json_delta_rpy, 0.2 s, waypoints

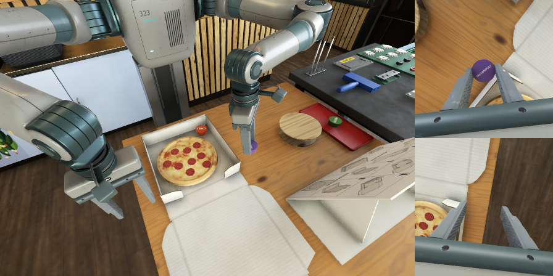R 665 -301 122, 0 7 -100, -1 -100 -7, 70. L 626 64 96, 10 10 -99, 67 -74 0, 45. Base. Camera 952 -224 571, -63 28 -72, 46 89 -6

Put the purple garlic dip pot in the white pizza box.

{"right": {"position": {"x": -0.1, "y": -0.1, "z": -0.1}, "rotation": {"roll": 0.1, "pitch": 0.0, "yaw": 0.0}}, "left": {"position": {"x": -18.2, "y": -67.6, "z": 0.1}, "rotation": {"roll": -0.3, "pitch": -0.1, "yaw": -0.1}, "grip": 0.31}}
